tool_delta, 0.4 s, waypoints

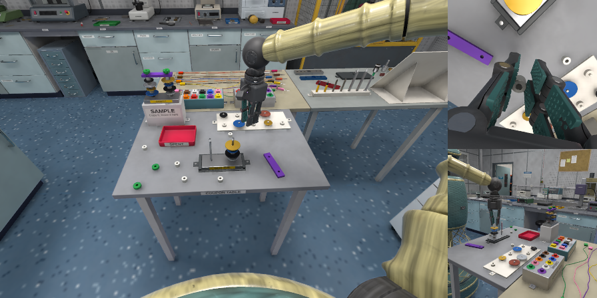R 97 431 629, 0 100 2, -55 -2 83, 18. Camera 595, 0 68 73, 100 0 0

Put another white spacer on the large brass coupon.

R580486486501501534493
